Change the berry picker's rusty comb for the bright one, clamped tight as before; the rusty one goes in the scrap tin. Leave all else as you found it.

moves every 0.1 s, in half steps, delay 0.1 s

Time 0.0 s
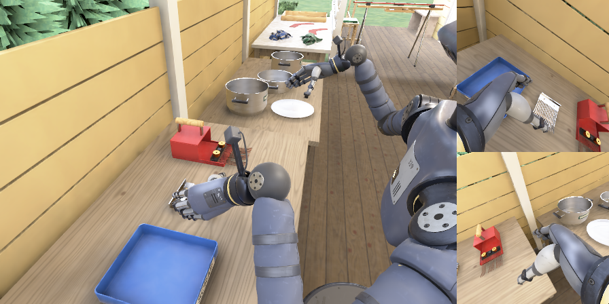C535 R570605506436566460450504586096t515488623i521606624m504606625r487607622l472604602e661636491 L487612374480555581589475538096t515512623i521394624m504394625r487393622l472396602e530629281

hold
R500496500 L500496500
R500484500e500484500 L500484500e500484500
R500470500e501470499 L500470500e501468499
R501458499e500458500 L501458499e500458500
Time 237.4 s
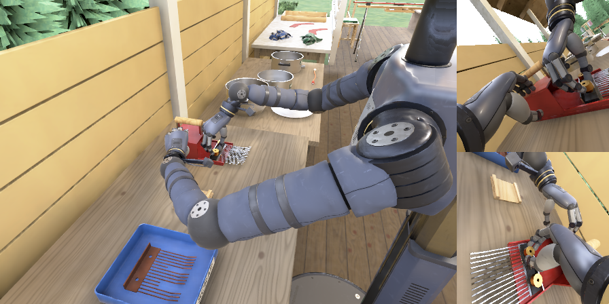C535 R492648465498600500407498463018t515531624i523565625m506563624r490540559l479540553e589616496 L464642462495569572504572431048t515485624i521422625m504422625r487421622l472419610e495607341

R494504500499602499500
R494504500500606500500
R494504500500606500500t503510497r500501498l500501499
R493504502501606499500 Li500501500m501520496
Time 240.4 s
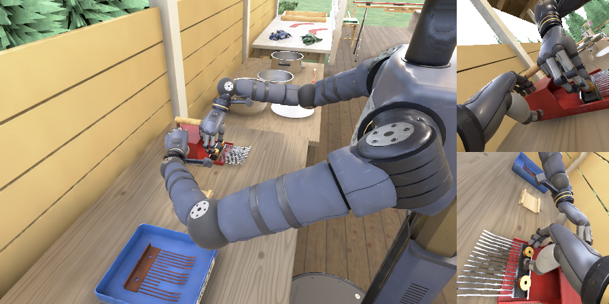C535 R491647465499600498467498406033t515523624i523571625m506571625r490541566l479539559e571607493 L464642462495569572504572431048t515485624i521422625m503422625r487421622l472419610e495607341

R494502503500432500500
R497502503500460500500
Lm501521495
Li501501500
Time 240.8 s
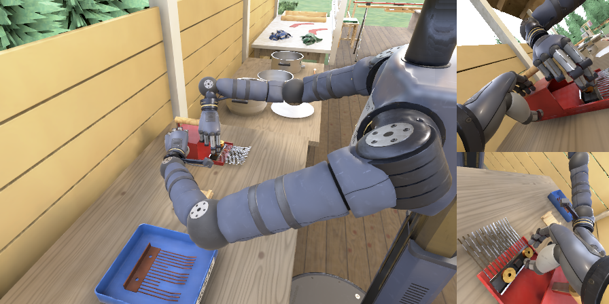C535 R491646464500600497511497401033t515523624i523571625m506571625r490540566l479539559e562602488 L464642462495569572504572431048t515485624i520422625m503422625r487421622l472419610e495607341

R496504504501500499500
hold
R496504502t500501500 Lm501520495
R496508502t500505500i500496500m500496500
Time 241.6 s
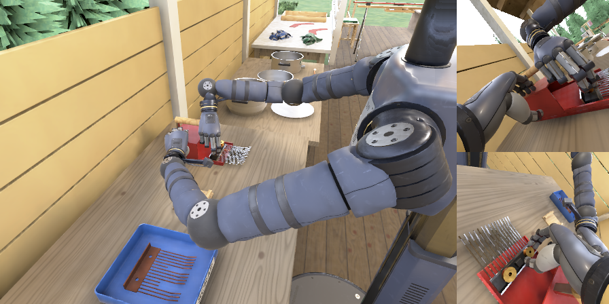C535 R491648465500600498509498400024t515527624i523567625m506567625r490540566l479539559e562603488 L464642462495569572504572431048t515485624i521422625m504422625r487421622l472419610e495607341

R496504502500504500500t500502500i500499500m500499500 Lm501520495
R496504502500504500500t501506498i500499499m500499499r500500498l500500498
R497504503500506500500t501510497i500497499m500497499r500500497 Li499501500
R497504503500526500500m500497499r500500497l501500497
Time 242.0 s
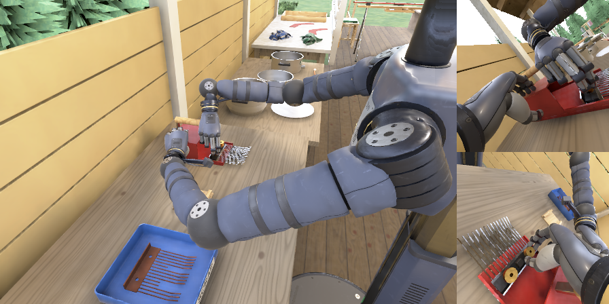C535 R491648465500600498505498400020t515529624i523565625m506565625r490540565l479539558e563604489 L464642462495569572504572431048t515485624i521422625m504422625r487421622l472419610e495607341

R496502502499558499500t501510498i499495499m500496499r500500497
R496502502500584500500m500495499r500500497l501501498
R497504503500598500500r500500497l500500498
R497504500499602501500r500500497l500500498
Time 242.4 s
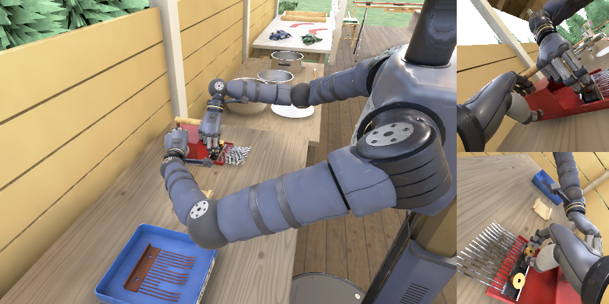C535 R491648465499600499458499409019t515530624i523564625m507564625r490540561l479540555e578611495 L464642462495569572504572431048t515485624i521422625m504422625r487421622l472419610e495607341

R497504500499602501500l500500498e568534506
R496504502499600499500r500501497l500501498e549546483 Li500501501
R496504502499600499500 Lm501520496
R494504500500602500500
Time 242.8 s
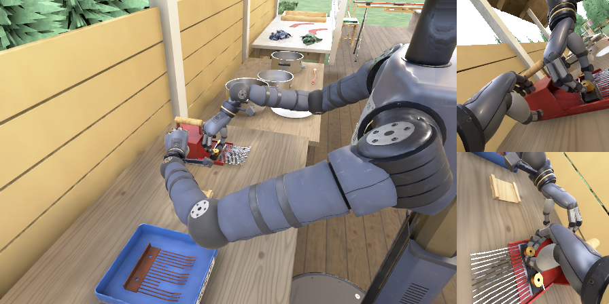C535 R492648464498600499407498464019t515530624i523564625m507564625r490540558l478540553e589619493 L464642462495569572504572431048t515485624i521422626m504422625r487421622l472419610e495607341

R493504502500604500500t502510497m499495498r500501499l500501498 Li501501500
R493504502500606500500
R493504502501608499500
R494504503500608497500t502511497m500496498r499501499 Li500502499
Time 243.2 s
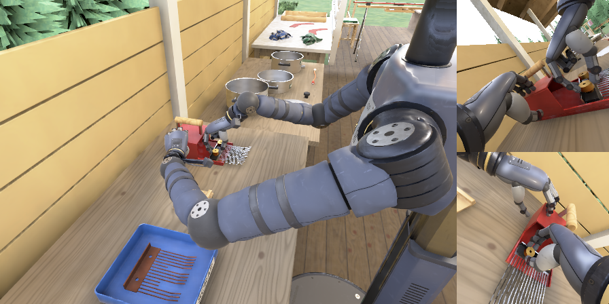C535 R491648464497600500409497541019t515529624i523563625m506563625r490541557l478541551e585628480 L464642462494569572504572431048t515485624i521421626m504421625r487421622l472419610e495607341

R494504503500606497500e430512422
R494504503501594499500 Lm500521495
R494504503503572497500
R494502503501546496500
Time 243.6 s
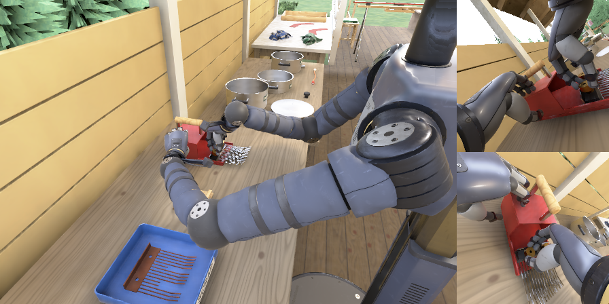C535 R491648464497600502460497591019t514529624i523563625m506563625r490542556l478542551e572630465 L464642462495569572504572431048t515485624i521422625m504421625r487421622l472419610e495607341

R496504504500522497500
R496504504500506497500e492494503
hold
hold
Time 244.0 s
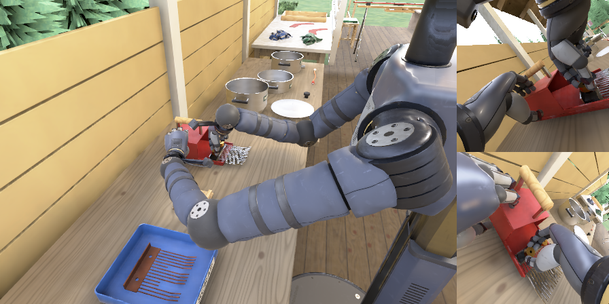C535 R491648464498600503474497596019t514529624i523563625m506563625r490542556l478542551e570629463 L464642462495569572504572431048t515485624i521422625m504421625r487421622l472419610e495607341

R496502504500498497500t501506499i500498500m500498500
R496500504500490497500t500501500i500499500m500499500
R496496504500460497500t500499500i500501500m500501500
R496494504500428497500t500498500i500503500m500503500
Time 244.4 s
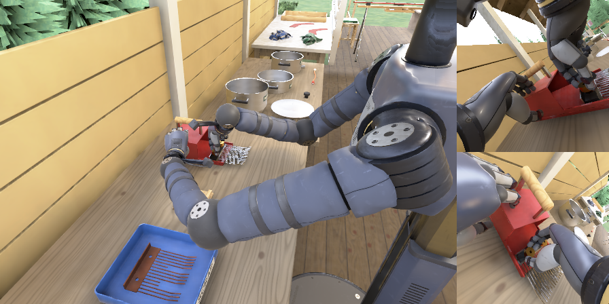C535 R491648464498600503467497594020t514528625i523563625m506563625r490542556l478542551e572630466 L464642462495569572504572431048t515485624i521422625m504421625r487421622l472419610e495607341

R499498504499408499500t500497500i500505500m500505500 Li499501500
R500502503499396499500t500495500i500505500m500506500r500499502l500499501e564484584
R497502503500392497500i500504500r500499504l500499503 Lm501521495
R497504503499390499500t501498500i500503500l501498506
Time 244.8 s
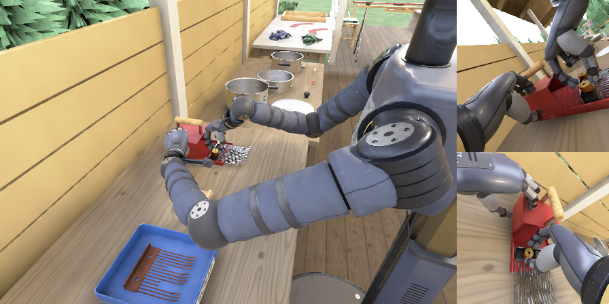C535 R491647464497600502414497550030t514524625i523568625m506569625r490541557l478541551e585626483 L464642462495569572504572431048t515485624i520422625m504421625r487421622l472419610e495607341

R497504503499390499500r500499506 Li500501500
R496504504499392499500m500501500l500500502
R496504504497394500500r500499505l500500502
R496502504497396500500r500500502l501499502 Li501501500
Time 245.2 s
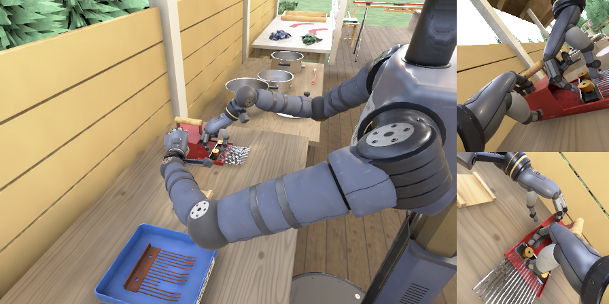C535 R491647464498600500404498471033t515523625i523570625m506570625r490540563l478540556e588617495 L464642462495569572504572431048t515485624i520422625m504421625r487421622l472419610e495607341

R496502504499394499500r500500502l501499503
R494502503499392499500
R493502502497392497500
R494502503499396499500
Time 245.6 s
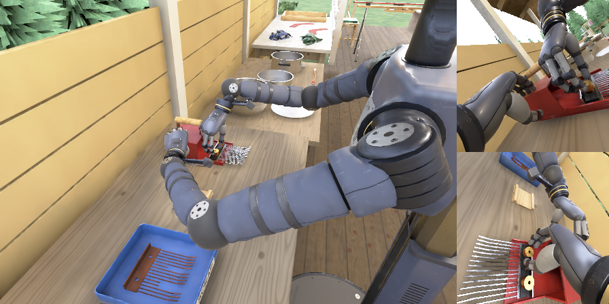C535 R491647465499600499454498411033t515523625i523570625m506571625r490540566l479539559e574609494 L464642462494569572504572431048t515485624i521422625m504421625r487421622l472419610e495607341

R496500502497416500500 Lm500521494
R496500502497440500500
R497502503500466500500
hold
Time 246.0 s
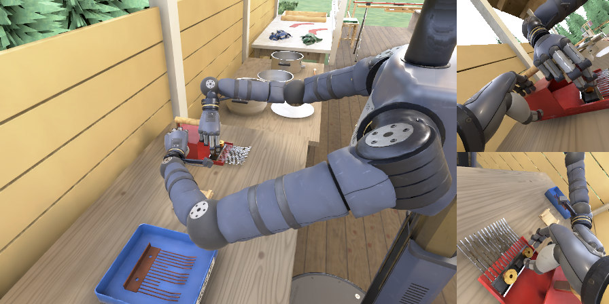C535 R491646464500600497509497400033t515523625i523570625m506571625r490540566l479539559e562603488 L464642462495569572504572431048t515485624i521422625m504422625r487421622l472419610e495607341

hold
R497510503501504499500t500504500i500498500m500498500 Li499501500
R497516503t500506500i500496500m500496500 Lm501520495
R496512502500504500500
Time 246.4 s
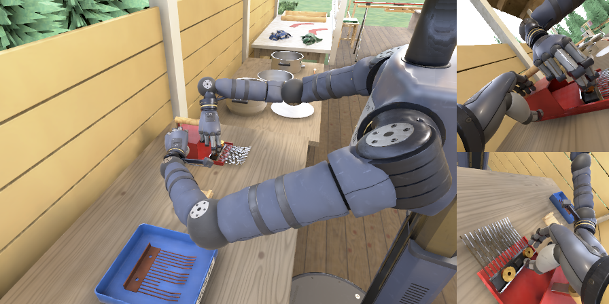C535 R491647465500600498510498401030t515525625i523569625m506570625r490540566l479539559e562603488 L464642462495569572504572431048t515485624i521422625m504422625r487421622l472419610e495607341

R496506502500506500500t500505500i500496500m500496500
R497506503499506499500i500496501m500496501
R496504504499504499500t500500499i500501500m500501500
R496504502500504500500t500504498i500500499m500500499r500500499
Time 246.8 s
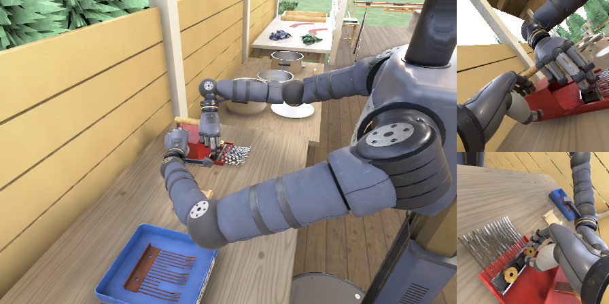C535 R491648465500600498506498400021t515529625i523565626m506565626r490540566l479539559e563604488 L464642462495569572504572431048t515485624i521422625m504422625r487421622l472419610e495607341

R496504502500510500500t501508497i500498498m500497498r500500497l500501498 Lm501520496
R496504502500538500500t501509498i500497499l501500497 Li501501501
R496502502500570500500t501506499i500498500m500498500r500500497l501501497
R499502501500592500500t501507499r500500497l501501498
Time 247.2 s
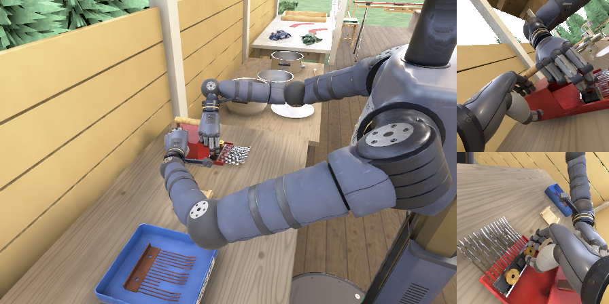C535 R491648465500600498485499401019t515531623i524565625m506564624r490540563l479539557e570608492 L464642462495569572504572431048t515485624i521422626m504422625r487421622l472419610e495607341

R499504501499600501500t502508498i499497499l501500498 Li500501500
R497504500499602501500t503509498i499496499m500499499r500500497l500500498 Li500501499
R497504497499602499500m500498499l500500498e561536499
R496504499500602500500t503509498i499495499m500497499r500501497l500500498e543550474
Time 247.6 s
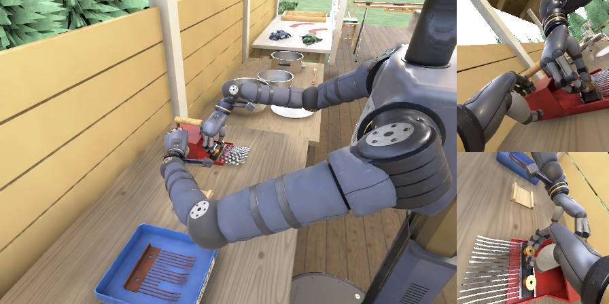C535 R491648465499600499422498438018t514531624i523565625m506564624r490540560l479540554e587615496 L464642462495569572504572431048t515485624i521422626m504422625r487421622l472419610e495607341

R496504499500604500500r500501497l500501498
R496504499500606500500t504510498m500498500l500501498
R493504499500606500500r500501498
R493504499500606500500l500501499 Li499502500
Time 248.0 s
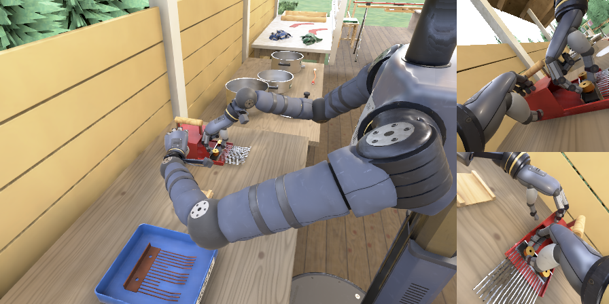C535 R492648465498600500401498512018t513531624i523565625m506563624r490541557l478541552e588625486 L464642462494569572504572431048t515485624i521422625m504422625r487421622l472419610e495607341

R493504502501608499500t505510497r500501499
R493504502501608499500
R492504500503604497500e428504425
R493502502503584497500t505511497r500502499
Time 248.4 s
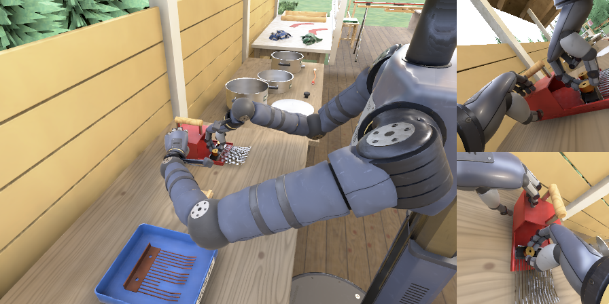C535 R492648464497600500440498580018t514531624i523564625m506563624r490542556l478542551e576630469 L464642462494569572504572431048t515485624i521422625m504421625r487421622l472419610e495607341

R493502502503560497500
R492502503501532499500
R493502505501512499500
Li501502500m500521495
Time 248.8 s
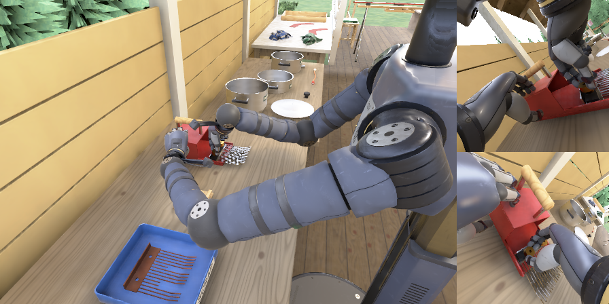C535 R491648464498600502473498596018t514531624i523564625m506563625r490543556l478542551e570630463 L464642462495569572504572431048t515485624i521422625m504421625r487421622l472419610e495607341

hold
Rt504509498i500497499m500499499
R493502505501498499500t502503500i500499500m500499500
R493500505501492499500t500499500i500501500m500501500
R493498505499464499500t500498500i500502500m500502500
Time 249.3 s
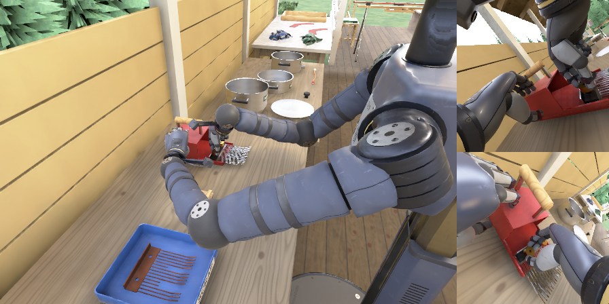C535 R491648464498600503473497596019t514529624i523565625m506563624r490543555l478542551e570630463 L464642462495569572504572431048t515485624i521422625m503421625r487421622l472419610e495607341

R494496503499430499500t500498499i500504500m500504500e542500558
R497498503500408497500t500497500i500505500m500505500
R499500504500396497500t501495500i500503500m500505500r500499502l500500502 Li499501500
R499502504500392500500i500502500r500498506l500499503
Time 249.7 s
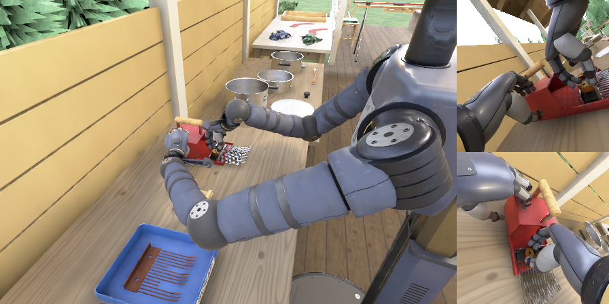C535 R491647464498600502427498568027t513526624i523569625m506568624r490543556l478542551e581629477 L464642462495569572504572431048t515485624i521422625m503422625r487421622l472419610e495607341

R497502503500392500500m500502500r500498504l501497504
R497504503499392499500r500498507l501498505
R496504504499392499500m500501501l500500503
R495504506497394500500i500501500r500499505l500500503 Lm502521495
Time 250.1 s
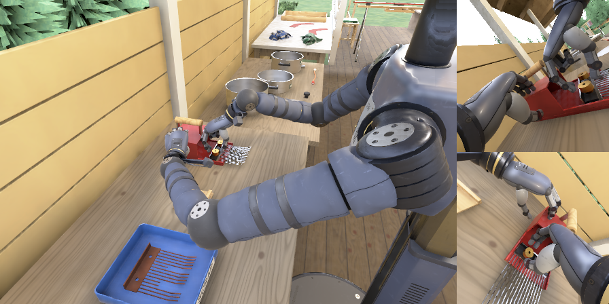C535 R491647464498600501400498493032t514523624i523570625m506570624r490540563l479539556e589620492 L464642462495569572504572431048t515485624i521422625m503422625r487421622l472419610e495607341

R495502506497396500500
R495502506499394499500
R496502504499392499500l501500501 Li501501499
R494502503497392500500
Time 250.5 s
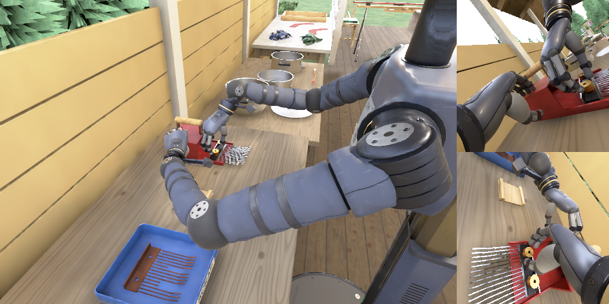C535 R491647465499600499436499424033t514523624i523571625m506571625r490540566l478539558e579611495 L464642462494569572504572431048t515485624i521422625m505421625r487421622l472419610e495607341

R494502503497394500500l500500501
R496502502500412500500
R496502502500438500500
R497502503500466500500 Li500501501m500521495
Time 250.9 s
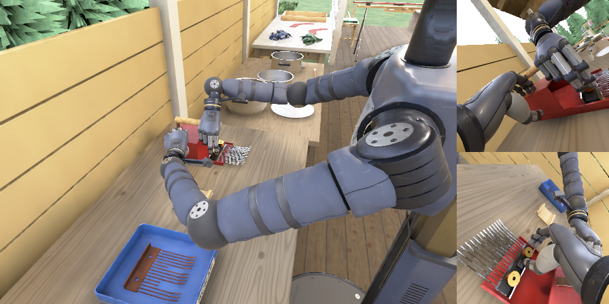C535 R491647464500600498501498400033t514523624i523571625m506571625r490540566l479539559e563604489 L464642462495569572504572431048t515485624i522422625m505421625r487421622l472419610e495607341

hold
Li499501501
Lm500521494
Rt501502500i500499500m500497500
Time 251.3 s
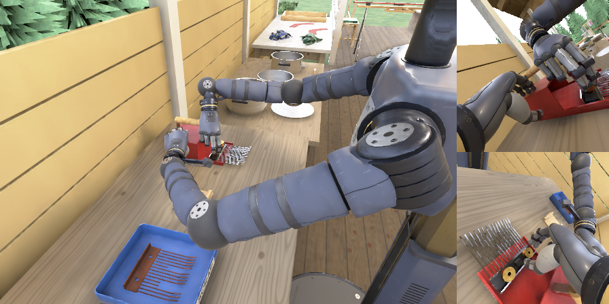C535 R491647464500600498511498401033t514523624i523571625m506571625r490540566l478539559e562603488 L464642462495569572504572431048t515485624i521422626m504421625r487421622l472419610e495607341

R496508504t501504500i500496500m500495500
R497514503500502500500m500495500 Lm500521495
R496514502500504500500t500504501m500495500
R496508502500506500500i500497501m500496500 Li500501499
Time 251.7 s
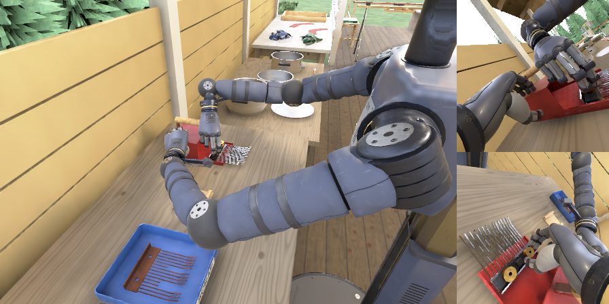C535 R491648465500600498509498400025t516527624i523567625m506565625r490540566l478539559e562603488 L464642462495569572504572431048t515485624i520422626m504422625r487421622l472419610e495607341

R497506503499506499500t499504500i500497500
R497508503499504499500i500496500 Li501501499m501520495
R497508503499504499500t500505499i500499500m500498499
R497504503500508500500t501508498i500498499m500495498r500501498l501500498
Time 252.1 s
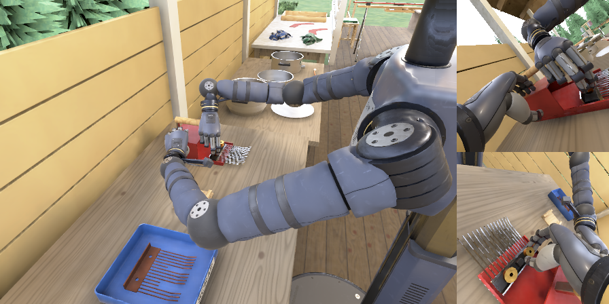C535 R491648465500600497506497400020t515529625i523564625m506564626r490540566l478539559e563604488 L464642462495569572504572431048t515485624i521422625m504422625r487421622l472419610e495607341

R497504503501532499500t501512497i500497499m500494498r500500497
R497504503500564497500l501500497 Li500501501
R497504503499588499500i499496499m500493498r500500497
R499506501499600501500t502511497r500500497l501500497
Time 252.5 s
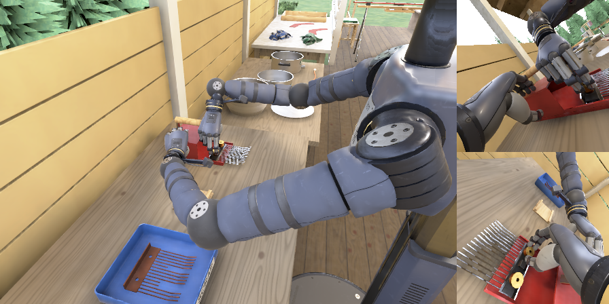C535 R491648465500600498463498407019t515530624i524564625m506563626r491540563l479539557e574610493 L464642462495569572504572431048t515485624i521422625m504422625r487421622l472419610e495607341

R497506500499602501500
R497504500500602500500r500500497l500500498
R497506500500602500500l500500498e546546480
R494506500500604500500r499500497l500500498
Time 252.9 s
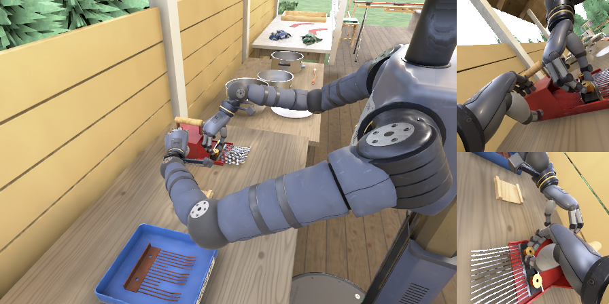C535 R491648465498600499409498459019t515530624i523564625m506563626r491540560l479539554e589618494 L464642462495569572504572431048t515485624i521422626m504422625r487421622l472419610e495607341

R494506500500606500500 Li499501500
R494506500500606500500
R493504502501606499500r500501499l500501499
R493506502501606499500
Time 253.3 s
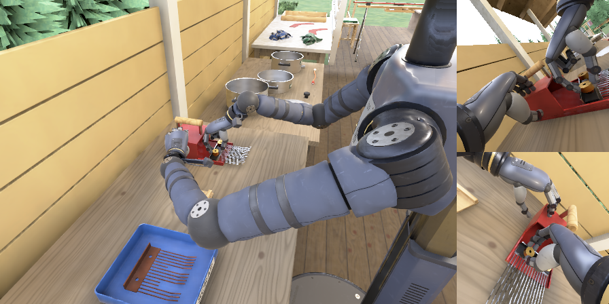C535 R491648464497600500407497537019t515529624i523564625m506563626r490540558l479539552e586628482 L464642462495569572504572431048t515485624i521422626m504422625r487421622l472419610e495607341

R494506503501608499500
R494504503500606497500r500501499l500501499e428508422 Li500501499
R494504503500590497500
R494504503503566497500
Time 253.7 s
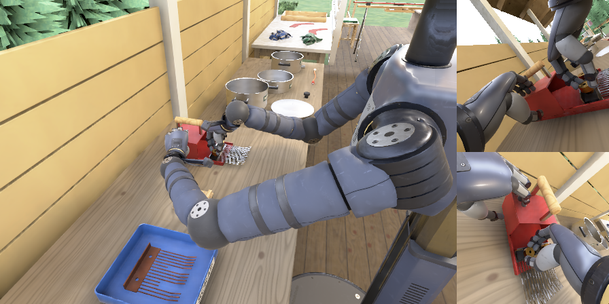C535 R491648464498600501458498591019t515529624i523563625m506562625r490541557l478541551e574631466 L464642462495569572504572431048t515485624i521422625m504422625r487421622l472419610e495607341

R496504502503538497500r499502499l500501500
Li501501500
hold
hold
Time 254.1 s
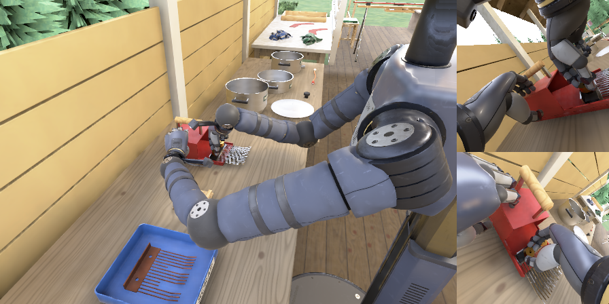C535 R491648464499600503473497596019t515529624i523563625m506562626r490543556l478542551e570630462 L464642462495569572504572431048t515485624i521422625m504422625r487421622l472419610e495607341

R494502503t501508498i500498499m500496498 Li500500501m501520496
R494500503499492499500t500502500i500499500m500499500
R496498504499460499500t500499500i500501500m500501500e524500536
R496496504500428500500t500498500i500503500m500502500
R497498503500408500500t500497500i500504500m500504500 Li500501500
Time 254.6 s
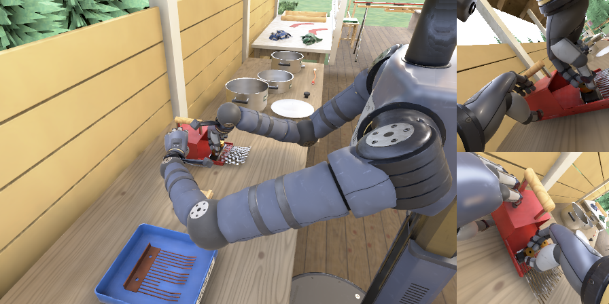C535 R491647464499600502454497589021t515528625i523563625m506563626r490543556l478542551e575630469 L464642462495569572504572431049t515485624i521421626m504421626r487421622l472419610e495607341

R497500503499396499500t500495500i500506500m500507500r500499501l500499501e566484582
R497500503499392499500m500507500r500498504l501498503 Li499502500m501521495
R497502503497392500500m500504500r500499503l501497504
R497504503497392500500r500499507l501499505 Li499502499
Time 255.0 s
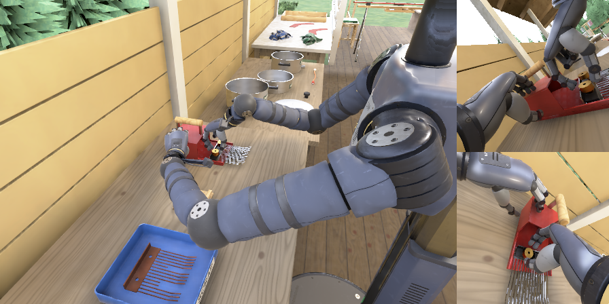C535 R491647464498600501405498531032t515523625i523570625m506570626r490541558l478540553e587625486 L464642462495569572504572431048t515485624i521421626m504421625r487421622l472419610e495607341

R497502506499392501500i500501501 Lm500521495
R496502504497394500500l500500502
R496502504497396500500r500500502l500500502 Li500501500
R496502504497396500500r500500502
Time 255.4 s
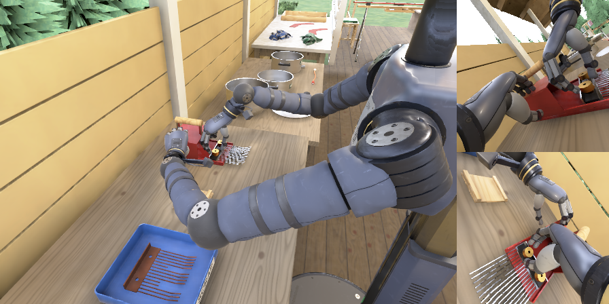C535 R491647464499600500412499453033t515523625i523571626m506571626r490540564l478539557e586615496 L464642462495569572504572431048t515485624i520422625m504422625r487421622l472419610e495607341

R494502503497394500500 Li501501500
R493502502497392500500l501500501
R493502502499394499500
R496500502500414500500
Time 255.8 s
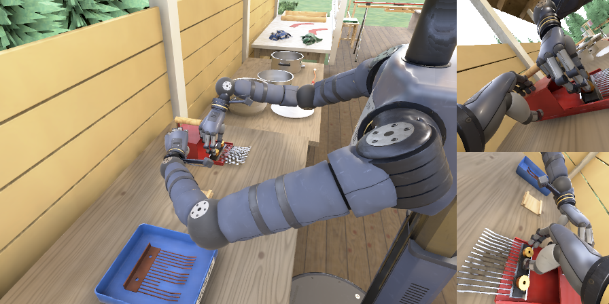C535 R491647465500600498473498404033t515523625i523571626m506571626r490540566l479539559e569607492 L464642462495569572504572431048t515485624i521422625m504422625r487421622l472419610e495607341

R496500502500440500500
R497504503500468500500
R496504504
hold
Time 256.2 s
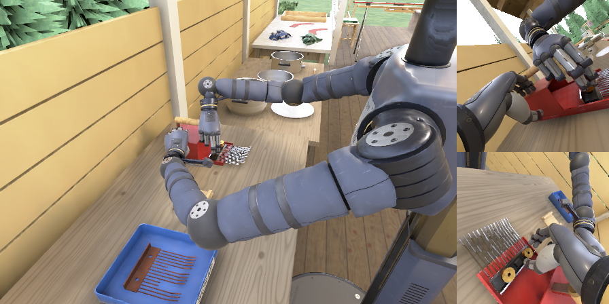C535 R491647464500600497511497401033t515523625i523571626m506571626r490540566l479539559e562603488 L464642462495569572504572431048t515485624i521422625m504421625r487421622l472419610e495607341

Li500501501
R497504503t500504500i500495500m500496500
R497510503t500506500i500494500m500494500
R496514504500504500500t500506500i500494500m500494500 Li500501500m501521495
